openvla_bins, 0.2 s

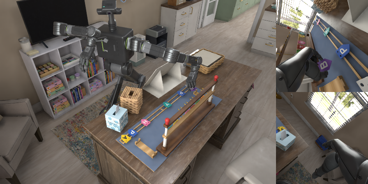R -316 -169 1331, 1 78 62, -43 57 -70, 96, tips 15 -12 123, 21 106 124, 4 106 125, -13 107 122, -28 104 102. L 429 -27 1582, 27 88 38, 69 -46 56, 26, tips 15 -18 124, 15 -74 126, 7 -44 65, -10 -41 57, -21 -41 52. Base. Camera 1838, -1 -78 -62

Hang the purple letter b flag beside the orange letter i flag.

128 128 128 128 128 128 255 128 128 128 128 128 128 128 128 128 128 128 128 128 128 128 136 135 103 99 147 105 29 128 128 128 128 128 128 128 128 127 128 127 127 128 128 127 128 128 128
